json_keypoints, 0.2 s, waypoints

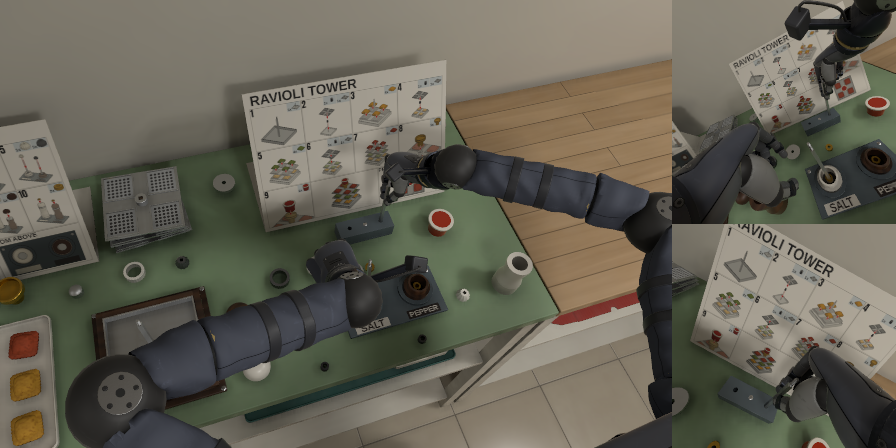R 676 -106 121, -5 23 -97, 100 -4 -6, 0, tips 14 35 125, 17 51 125, 6 44 70, -10 40 62, -21 40 55. L 512 46 166, 3 -21 -98, -100 -5 -2, 19, tips 15 -23 124, 16 -71 126, 7 -44 74, -10 -40 66, -22 -39 59. Base. Camera 158 266 1015, 46 -24 -85, -35 -93 7
{"right": {"points": [681.3, -133.9, 237.9, 665.7, -105.6, 121.9, 685.7, -106.4, 120.7], "thumb": [14.3, 34.7, 124.6], "index": [16.8, 50.5, 125.2], "middle": [6.4, 43.7, 69.7], "ring": [-9.7, 40.0, 61.5], "little": [-20.9, 40.0, 55.5]}, "left": {"points": [507.9, 70.6, 283.8, 492.3, 44.7, 166.0, 531.4, 46.4, 166.9], "thumb": [14.9, -23.1, 124.4], "index": [15.6, -71.0, 125.9], "middle": [6.6, -43.7, 74.3], "ring": [-10.1, -40.1, 66.2], "little": [-21.6, -38.6, 59.2]}, "base": [0.0, 0.0, 0.000]}

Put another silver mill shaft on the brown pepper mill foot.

{"right": {"points": [680.5, -134.3, 261.8, 665.0, -106.2, 145.8, 684.9, -106.9, 144.6], "thumb": [15.9, 46.6, 121.0], "index": [17.6, 45.0, 122.4], "middle": [6.4, 43.7, 67.3], "ring": [-9.7, 40.0, 59.0], "little": [-20.5, 40.2, 53.9]}, "left": {"points": [507.8, 70.8, 283.9, 492.1, 44.9, 166.1, 531.5, 46.6, 167.1], "thumb": [15.0, -23.6, 124.4], "index": [15.6, -70.9, 125.9], "middle": [6.6, -43.8, 74.5], "ring": [-10.2, -40.0, 65.9], "little": [-21.3, -38.6, 59.3]}}
